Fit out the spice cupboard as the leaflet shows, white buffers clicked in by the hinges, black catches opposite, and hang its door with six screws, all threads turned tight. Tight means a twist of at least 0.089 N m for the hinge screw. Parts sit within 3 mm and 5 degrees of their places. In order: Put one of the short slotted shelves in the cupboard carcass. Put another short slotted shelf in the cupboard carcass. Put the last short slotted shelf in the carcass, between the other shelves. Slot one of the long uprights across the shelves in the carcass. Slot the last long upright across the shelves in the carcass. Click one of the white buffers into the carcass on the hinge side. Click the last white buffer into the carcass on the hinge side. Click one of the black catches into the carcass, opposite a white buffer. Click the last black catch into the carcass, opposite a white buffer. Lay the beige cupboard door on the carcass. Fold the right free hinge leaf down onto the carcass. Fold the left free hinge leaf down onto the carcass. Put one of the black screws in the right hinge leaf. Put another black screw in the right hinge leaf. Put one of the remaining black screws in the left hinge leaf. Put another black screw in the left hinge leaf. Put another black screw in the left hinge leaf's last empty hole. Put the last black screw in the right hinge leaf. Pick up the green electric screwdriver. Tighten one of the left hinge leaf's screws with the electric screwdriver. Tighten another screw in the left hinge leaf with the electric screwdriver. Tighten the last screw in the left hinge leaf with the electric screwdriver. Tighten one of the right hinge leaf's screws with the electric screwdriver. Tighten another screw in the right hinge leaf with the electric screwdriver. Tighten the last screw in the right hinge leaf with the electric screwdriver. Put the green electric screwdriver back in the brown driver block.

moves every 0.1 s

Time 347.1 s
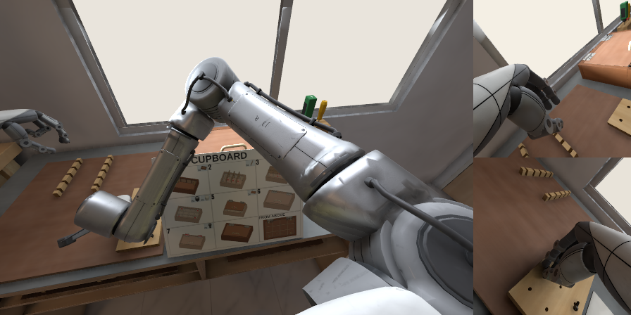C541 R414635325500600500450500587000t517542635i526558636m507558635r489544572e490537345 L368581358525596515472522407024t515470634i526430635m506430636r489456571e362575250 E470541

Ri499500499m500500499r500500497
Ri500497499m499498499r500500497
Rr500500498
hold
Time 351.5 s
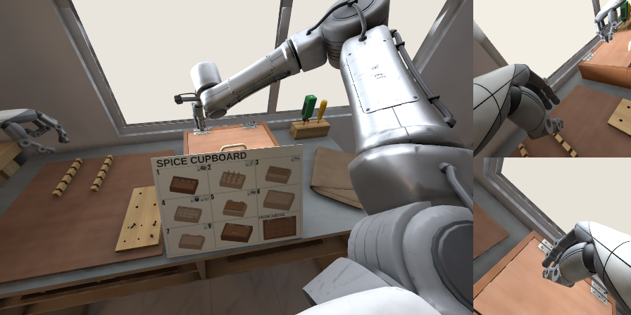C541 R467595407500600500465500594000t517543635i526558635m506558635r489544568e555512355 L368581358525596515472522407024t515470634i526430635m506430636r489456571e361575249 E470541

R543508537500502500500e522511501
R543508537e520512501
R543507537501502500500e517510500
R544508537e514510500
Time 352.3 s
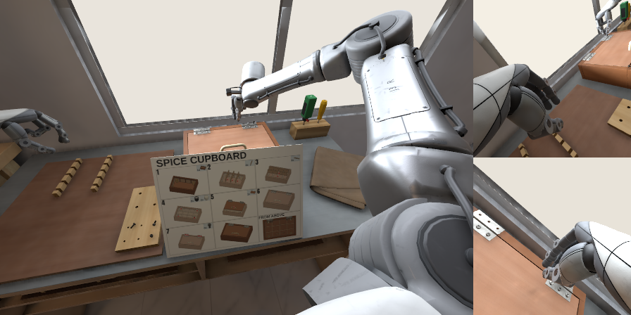C541 R502603438500600499469501595000t517543635i526558635m506558635r489544568e570520355 L368581358525596515472522407024t515470634i526430635m506430636r489456571e361575249 E470541

R533508528501502500500
R528510523
R522512518
R515513513
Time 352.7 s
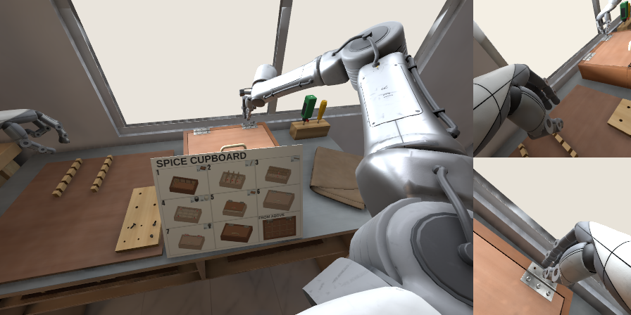C541 R513608448500600500470500595000t517543635i526558635m506558635r489544568e571524356 L368581358525596515472522407024t515470634i526430635m506430636r489456571e361575249 E470541

R509514507
R504513502
R501508499
hold
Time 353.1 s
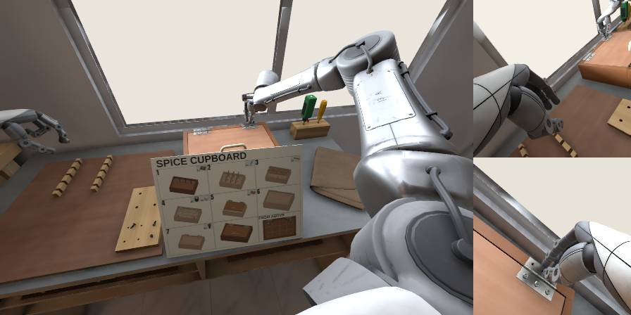C541 R515613449500600500470500595000t517543635i526558635m506558635r489544568e570528357 L368581358525596515472522407024t515470634i526430635m506430636r489456571e361575249 E470541

hold
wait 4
R499498497
hold
hold
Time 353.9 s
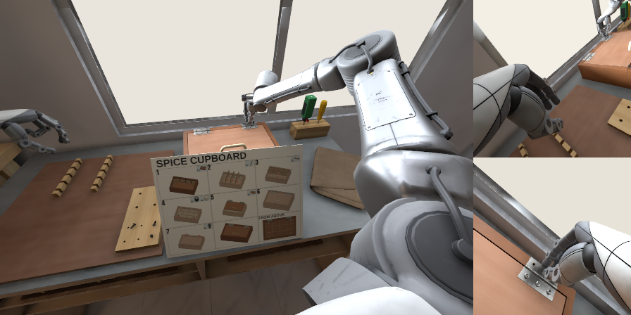C541 R514612449500600500470500595000t517543635i526558635m506558635r489544568e570527357 L368581358525596515472522407024t515470634i526430635m506430636r489456571e361575249 E470541

hold
R500499498
R500500497
R500501497
R500502498
R500502498
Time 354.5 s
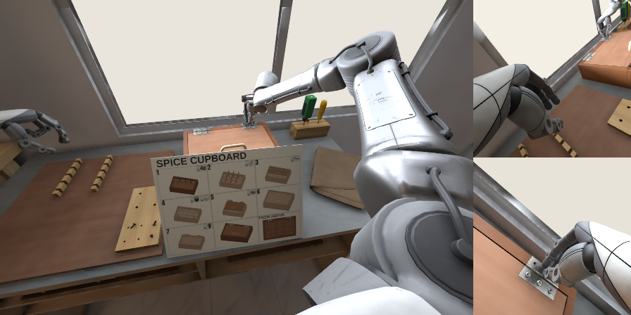C541 R514613449500600500470500595000t517543635i526558635m506558635r489544568e571528357 L368581358525596515472522407024t515470634i526430635m506430636r489456571e361575249 E470541

R500502498
hold
hold
hold
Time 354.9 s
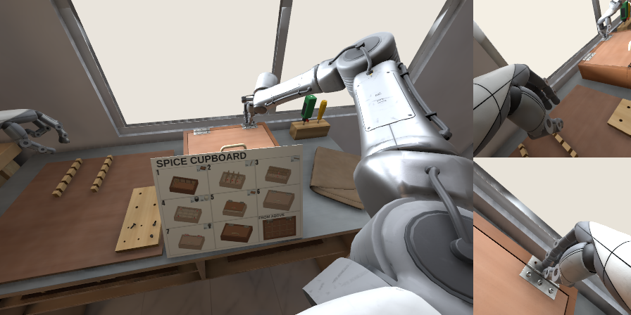C541 R514614449500600500470500595000t517543635i526558635m506558635r489544568e571528357 L368581358525596515472522407024t515470634i526430635m506430636r489456571e361575249 E470541

hold
hold
R500500499
hold
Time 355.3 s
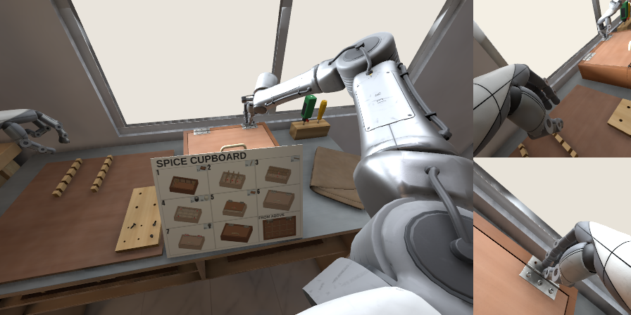C541 R514614449500600500470500595000t517543635i526558635m506558635r489544568e571528357 L368581358525596515472522407024t515470634i526430635m506430636r489456571e361575249 E470541

hold
hold
hold
R500499498
hold
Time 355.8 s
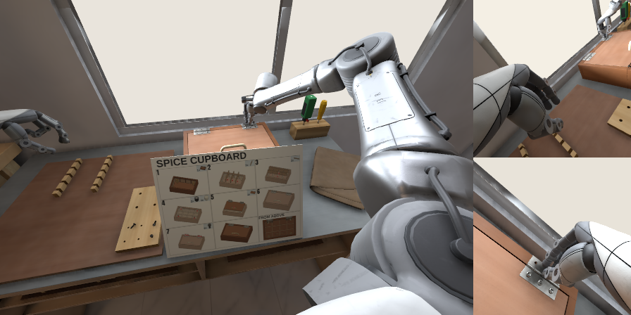C541 R514614449500600500470500595000t517543635i526558635m506558635r489544568e570528357 L368581358525596515472522407024t515470634i526430635m506430636r489456571e361575249 E470541

R501499499
hold
R500500499
R500501498
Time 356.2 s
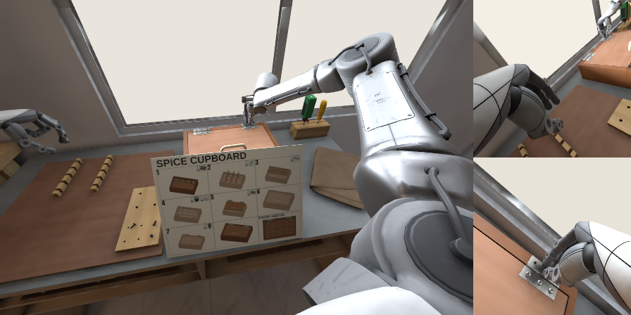C541 R514614449500600500470500595000t517543635i526558635m506558635r489544568e570528357 L368581358525596515472522407024t515470634i526430635m506430636r489456571e361575249 E470541

hold
hold
hold
hold
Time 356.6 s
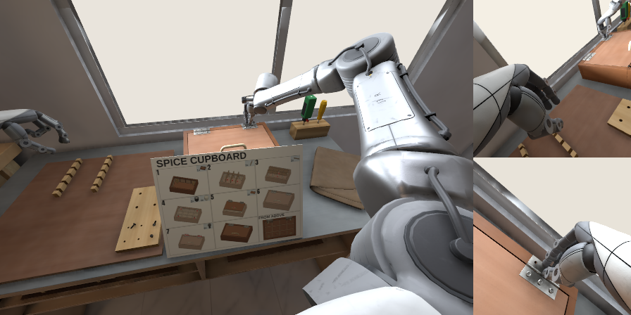C541 R514614449500600500470500595000t517543635i526558635m506558635r489544568e571529357 L368581358525596515472522407024t515470634i526430635m506430636r489456571e361575249 E470541

R500498499
R500497499
R500496498
R500496498
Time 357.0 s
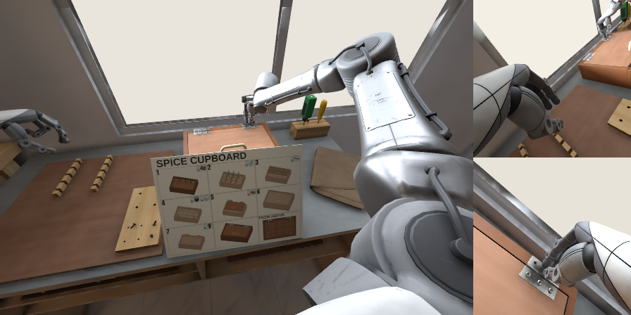C541 R514614449500600500470500595000t517543635i526558635m506558635r489544568e571528357 L368581358525596515472522407024t515470634i526430635m506430636r489456571e361575249 E470541

hold
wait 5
R500499499
hold
hold
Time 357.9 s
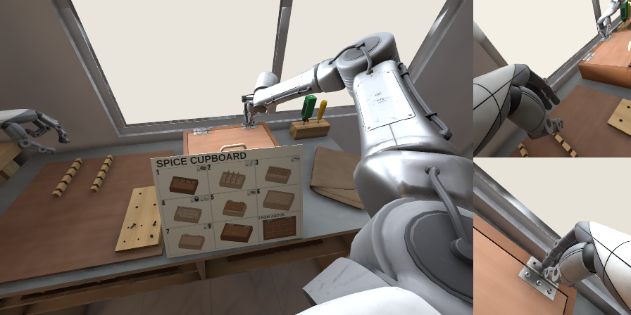C541 R514613449500600500470500595000t517543634i526558635m506558635r489544568e571528357 L368581358525596515472522407024t515470634i526430635m506430636r489456571e361575249 E470541

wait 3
R500500498
hold
R500500498
hold
hold
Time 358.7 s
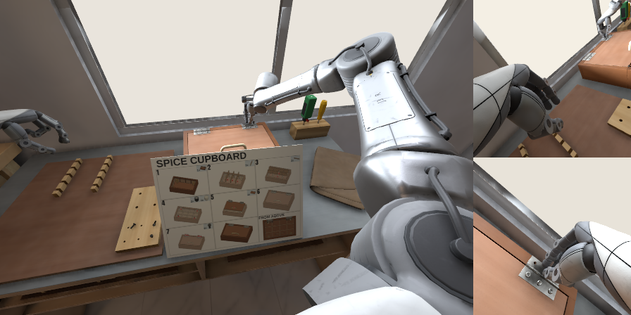C541 R514614449500600500470500595000t517543634i526558635m506558635r489544568e571528357 L368581358525596515472522407024t515470634i526430635m506430636r489456571e361575249 E470541

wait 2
R500500498
hold
R500500498
R500500499
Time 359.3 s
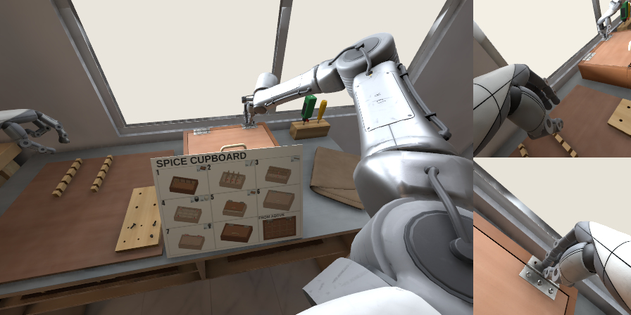C541 R514614449500600500470500595000t517543634i526558635m506558635r489544568e571529357 L368581358525596515472522407024t515470634i526430635m506430636r489456571e361575249 E470541

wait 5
R501498498
hold
hold
R501497499
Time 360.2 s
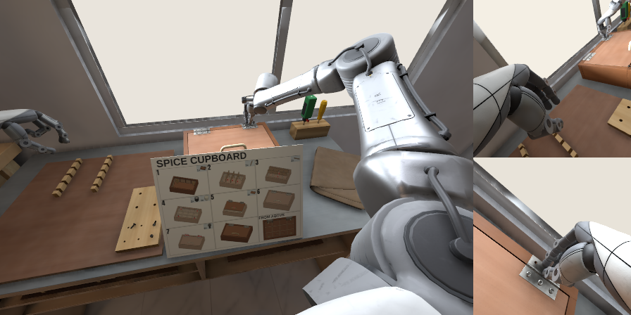C541 R514615449500600500470500595000t517543635i526559635m506558635r489544568e571529357 L368581358525596515472522407024t515470634i526430635m506430636r489456571e361575249 E470541

R500495499
R500493499
R501493498e493495501
R500493498t500502499i499500500r500500499e493496501
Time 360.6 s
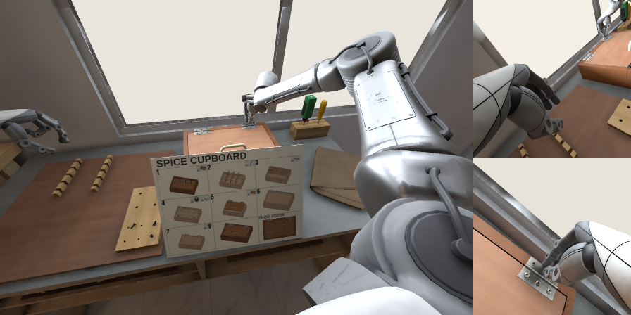C541 R515613449500600500470500595000t518545634i526557635m506557634r489544568e570527357 L368581358525596515472522407024t515470634i526430635m506430636r489456571e361575249 E470541

R499492498e495498501
R500495498
Rt500501500
hold
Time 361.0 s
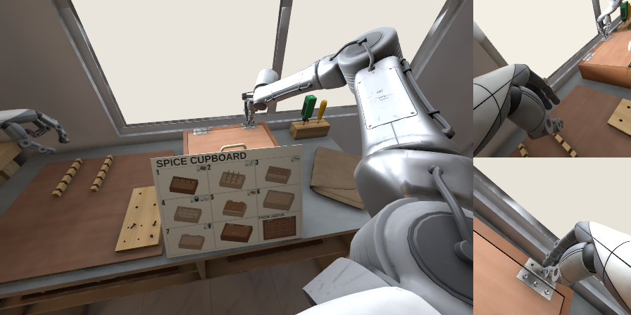C541 R514611449500600500470500595000t518545634i525558635m506557634r489544567e570526356 L368581358525596515472522407024t515470634i526430635m506430636r489456571e361575249 E470541

hold
R500495498t500501500m500501500
R499490497t499496500i500503500m500504500r500500502
R494484493t499492500i501506500m500507501r500500504
R487481487t499491500i501507500
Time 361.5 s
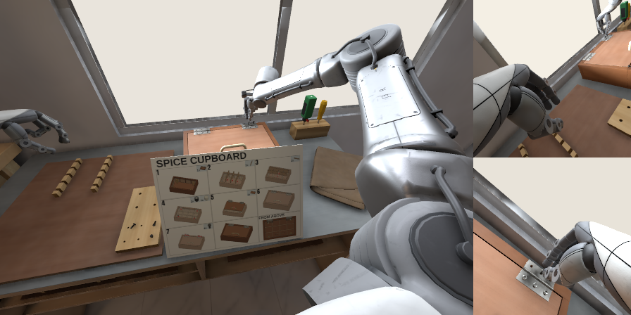C541 R514608448500600500470500595003t517542634i525560635m506561635r489544569e571524356 L368581358525596515472522407024t515470634i526430635m506430636r489456571e361575249 E470541

R477483479
R469487473i500502500
R463491469e488491501
R461493467499499500500e484491502
